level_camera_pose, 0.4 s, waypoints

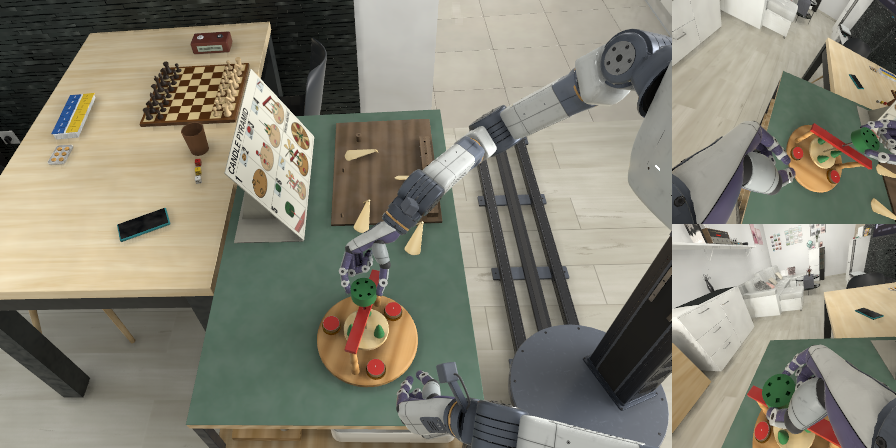R -22 875 562, -10 68 -73, -99 0 14, 30, tips 15 15 124, 15 75 125, 6 45 63, -10 43 56, -22 42 51. L 64 890 375, 0 57 82, 87 -41 28, 0, tips 15 -37 124, 16 -57 126, 6 -44 74, -10 -40 66, -22 -39 59. Base. Camera 1084, -7 77 64, 100 9 0
R495719391490568427401500514030t500500500i500500500m500500500r500500500l500500500 L516723344500557582587459528000t500500500i500500500m500500500r500500500l500500500 B500500500

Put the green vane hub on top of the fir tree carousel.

R494720390490568427401500514015t501515498i502485497r500499500l501499501
